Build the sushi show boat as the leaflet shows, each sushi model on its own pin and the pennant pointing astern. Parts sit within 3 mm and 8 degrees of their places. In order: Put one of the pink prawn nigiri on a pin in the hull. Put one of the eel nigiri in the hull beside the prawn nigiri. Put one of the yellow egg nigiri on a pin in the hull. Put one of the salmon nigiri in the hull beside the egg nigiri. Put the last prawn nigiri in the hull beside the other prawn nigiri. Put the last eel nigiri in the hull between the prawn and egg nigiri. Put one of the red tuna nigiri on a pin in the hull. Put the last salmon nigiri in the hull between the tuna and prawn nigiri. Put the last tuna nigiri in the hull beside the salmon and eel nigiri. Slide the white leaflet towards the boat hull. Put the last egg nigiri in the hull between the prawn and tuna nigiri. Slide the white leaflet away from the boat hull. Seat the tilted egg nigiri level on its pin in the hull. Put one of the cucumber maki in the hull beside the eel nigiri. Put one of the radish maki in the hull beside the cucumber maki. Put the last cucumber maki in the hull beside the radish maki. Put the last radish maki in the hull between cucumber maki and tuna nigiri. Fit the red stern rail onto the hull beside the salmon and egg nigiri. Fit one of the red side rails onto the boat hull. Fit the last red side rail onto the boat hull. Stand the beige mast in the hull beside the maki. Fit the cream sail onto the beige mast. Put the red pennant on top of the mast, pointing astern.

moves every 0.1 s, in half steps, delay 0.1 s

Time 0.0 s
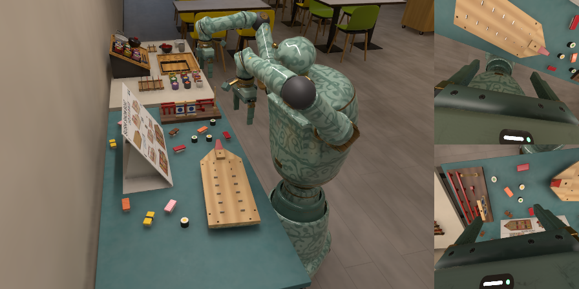C535 R488658622501600500537500407110e553603653 L526657517500600500464500593110e557600451

hold
R502500501
R501502503497502501500
R503508505493506502500e504518514
R502514507489510501500e505530525 L502498501
R502520507487512502500e504542533
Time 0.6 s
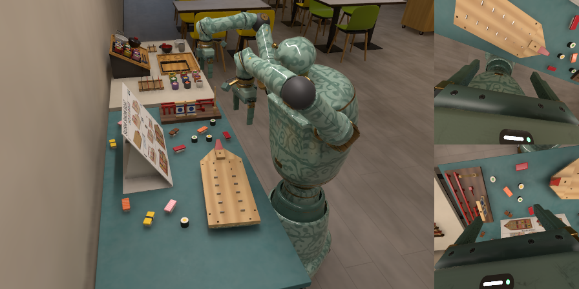C535 R488659623500600495533496406110e554606656 L526657516501600500464500593110e557600451

R501526504483514501500e503554537
R501534498479516500500e500568540
R497538489477516499500e494578540
R493542477475514498500e484586537
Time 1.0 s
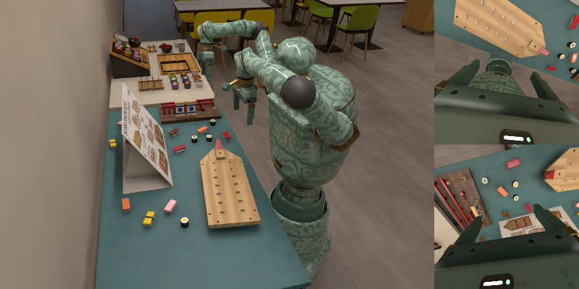C535 R488665623499599483524484404110e554615662 L526657517501600500464500593110e557600451

R489542461475510498500e472588529
R484540445475506498500e458592520
R481532427478504497500e443590509
R480524412480498498500e428582496
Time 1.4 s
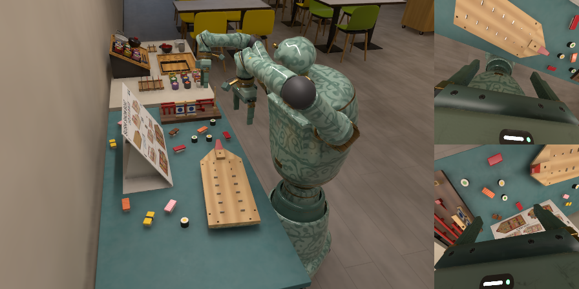C535 R485674611498593465517465408110e546639668 L526657517500600500464500593110e557600451

R478516403485492500500e419568485
R480508399492484504500
R483498396499478508500e408534460 Le499500502
R486490399504476514500e408516452
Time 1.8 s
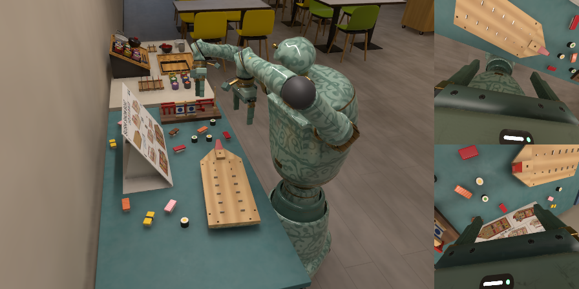C535 R481676593501591459525460412110e532649665 L526657517500600500464500593110e557600451

R487480403510474520500e413494445
R490476411514476521500e420480441
R494470420516478522500e431468440
R496470432517482524500e444460445
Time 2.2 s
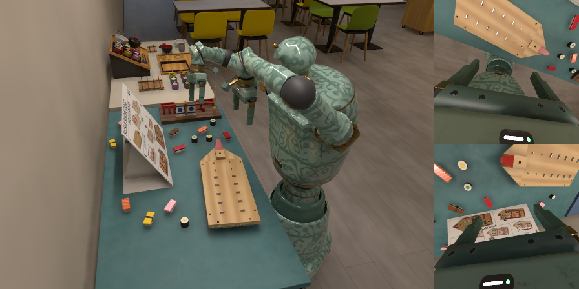C535 R478671571493595468548475416110e510647650 L526657517501600500464500593110e557600451

R499470443516484524500e459452449
R499472456514488521500e470454457
R500476466513490519500e476462463
R500482475512494516500e486468470
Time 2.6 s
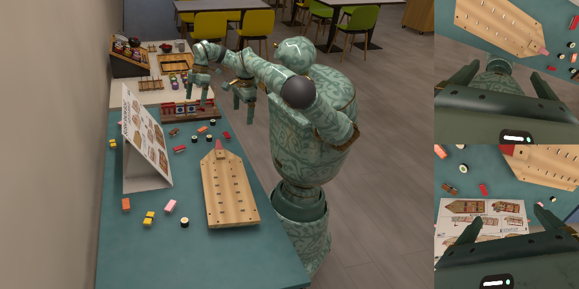C535 R478666561480596478558494419110e503638641 L526657517501600500464500593110e557600451

R500486481507496511500e492472479
R501492490505498506500
hold
hold
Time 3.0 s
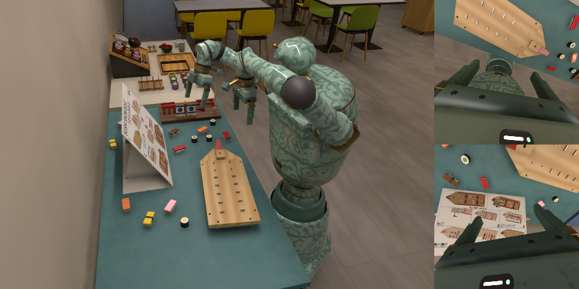C535 R478664559475595482560500420110e502634638 L526657517500600500464500593110e557600451

hold
Le487516494
Le469540486
R500498500 Le459556485
Le455564490
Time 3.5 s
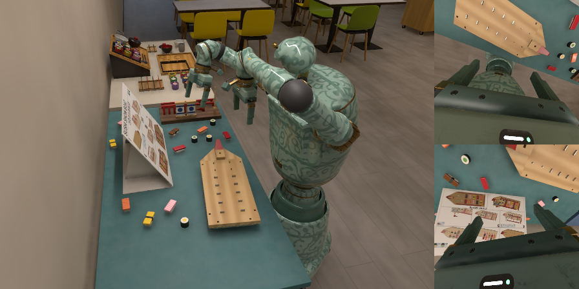C535 R478664559476595482560500420110e502634638 L526657517500600500464500593110e552607449

L502502501e454566498
Le461564498
Le472546504
hold
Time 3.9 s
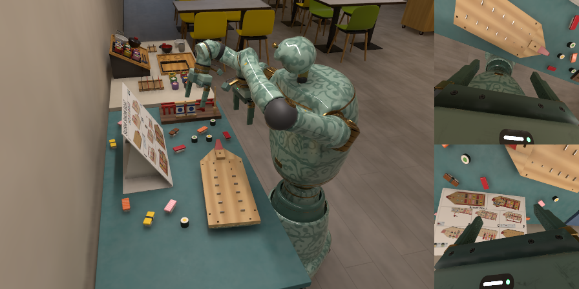C535 R478664559476595482560500420110e502634638 L526657516500600500464500593110e544619448

hold
hold
hold
R482490505499500502484 L503502478500498500500
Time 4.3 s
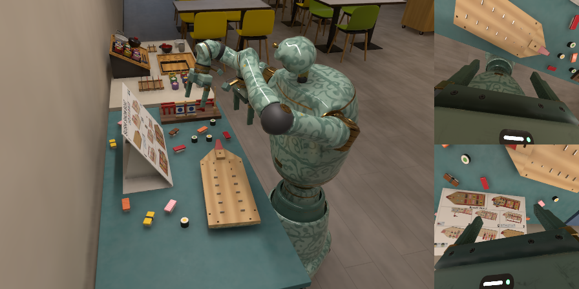C535 R478664559476595482560500420110e502634638 L526657517500600500464500593110e544620448

R460480513499500502468 L506506449500496500500
R437482539 L509520419500490500500e547502425
R426490567500500500484 L509532400500486500500e557512413
R424500589 L510544390500480500500
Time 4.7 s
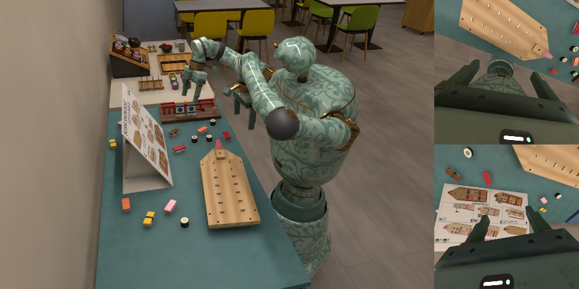C535 R470661562475595481560500420078e502635638 L527659507500600500461500592110e549621440

R427506597499500502484 L512550390498478499500
R433514600 L512554390498476499500
R435520605 L511556392498474499500e569556427
R439526607 L511558392500472500500e572560437
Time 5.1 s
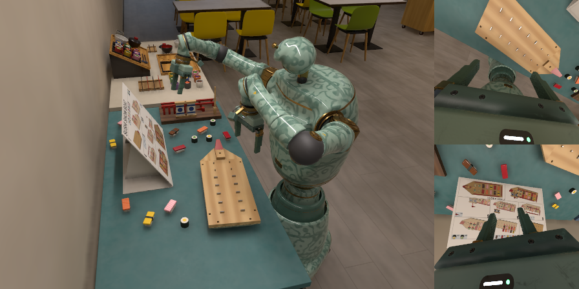C535 R454662581476595480560499420046e507640646 L529669484500600500447500585110e563628421

R443528606 L509558392498472499500e577560443
R448530605 L511556392498474499500
R450538606503500503500 L512556390498476499500
R450542606 L510548388498480499500
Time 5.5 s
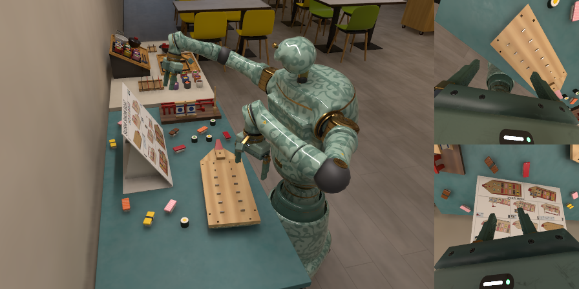C535 R440669605476595480560499420046e512646652 L531683459500600500430500572110e583644407

R454546605 L509538392498482499500
R458552606 L509524413500488500500
R461558603501502503500 L505512439500494500500
R467564599 L502502467
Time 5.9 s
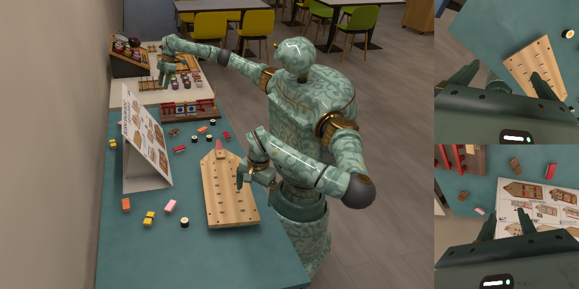C535 R431678624476595481561499420046e512648652 L533690440500600501423500564110e594648404

R472572596
R478578590
R484586583
R495594568
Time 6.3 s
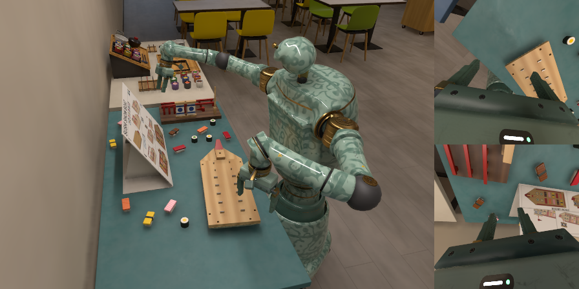C535 R424695646476595480560499420046e510653650 L533690436500600500423500563110e597649403

R506596554503502503500
R509580537 L502500501
R512556523502500501500
R508528509
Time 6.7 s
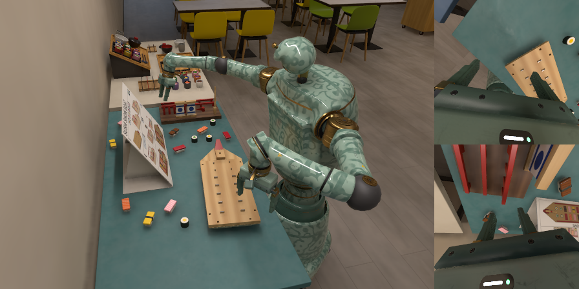C535 R425712655475595481560500420046e510658651 L533690436500600500423500563110e597649403

hold
hold
hold
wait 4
B500498502
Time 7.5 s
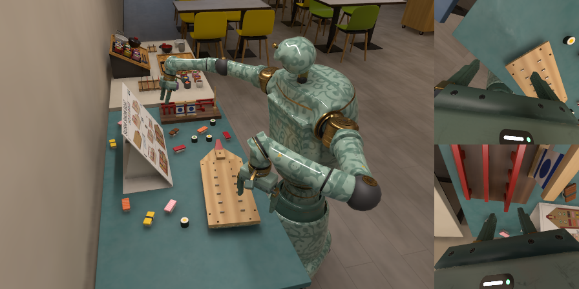C535 R426716656475595481560500420046e511659651 L533690436500600500423500563110e597649403

B499492508
B498483516
B497473524
B496465531
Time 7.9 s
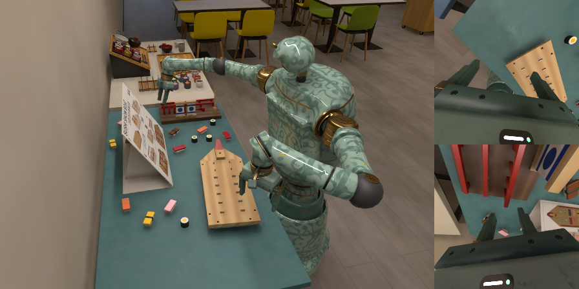C535 R420716655476595480563500423046e505659653 L536690439500600500420500560110e601649409

B496458538
B496454543
B496450547
R500500500 B495448547
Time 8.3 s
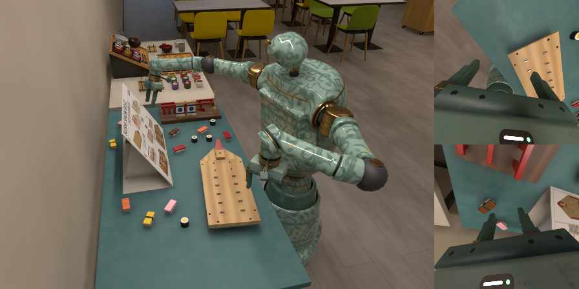C535 R402716649479595477572500431046e487659658 L544690449500600500413500550110e612649427

B495447548
B496448547
B496452544
B496457539
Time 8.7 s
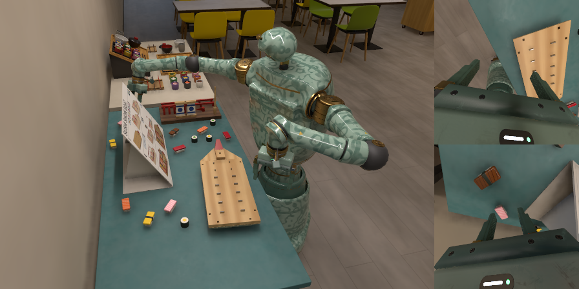C535 R385716642482595475580500440046e471659661 L550690461500600500408500539110e619649445

B496464534
B497472526
B498480519
B499489510
